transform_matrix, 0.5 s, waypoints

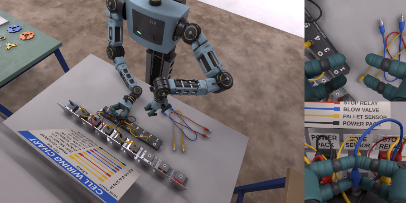R 530 57 77, 100 0 -1, 0 -100 4, 0, tips 19 -5 107, 19 5 107, -19 12 108, -19 -11 108. L 396 256 155, 0 0 -100, -86 51 0, 25, tips 19 21 110, 19 -21 109, -19 -21 109, -19 20 109. Base. Camera 807 419 930, -49 -24 -84, -52 85 6
right matrix: 0.013 0.001 1.000 0.530 0.036 -0.999 0.001 0.057 0.999 0.036 -0.013 0.077; gripper: 0.000; thumb: 0.019 -0.005 0.107; index: 0.019 0.005 0.107; middle: -0.019 0.012 0.108; ring: -0.019 -0.011 0.108
left matrix: -0.509 -0.860 -0.002 0.396 -0.860 0.509 0.001 0.256 0.000 0.002 -1.000 0.155; gripper: 0.025; thumb: 0.019 0.021 0.110; index: 0.019 -0.021 0.109; middle: -0.019 -0.021 0.109; ring: -0.019 0.020 0.109
base: 0.000 0.000 0.000

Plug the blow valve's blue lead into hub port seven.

right matrix: 0.009 -0.001 1.000 0.534 0.034 -0.999 -0.001 0.056 0.999 0.034 -0.009 0.084; thumb: 0.019 0.003 0.100; index: 0.019 -0.007 0.095; middle: -0.019 -0.003 0.096; ring: -0.019 0.003 0.096
left matrix: -0.509 -0.860 -0.003 0.398 -0.860 0.509 0.002 0.257 0.000 0.004 -1.000 0.155; index: 0.019 -0.020 0.108; ring: -0.019 0.021 0.109
